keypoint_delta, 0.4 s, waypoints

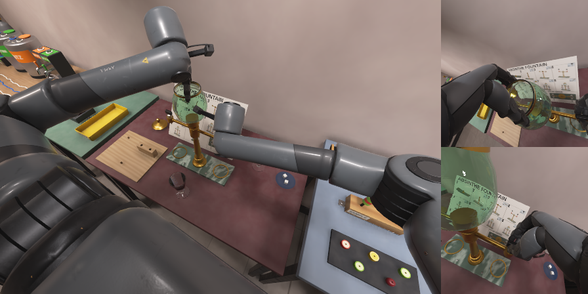R 1 477 458, -28 95 14, 45 1 89, 6, tips 17 34 123, 24 56 125, 6 57 125, -14 43 56. L -111 328 515, 1 100 0, 16 0 -99, 84, tips 17 5 124, 28 -97 126, 6 -94 126, -14 -43 56. Camera 782, 0 78 63, 100 0 0

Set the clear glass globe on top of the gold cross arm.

R501499499502501505496501494t503525490i499486494m500487494r500499500 L502506502494501515500501485t502476502i501511502m499513499r500500500
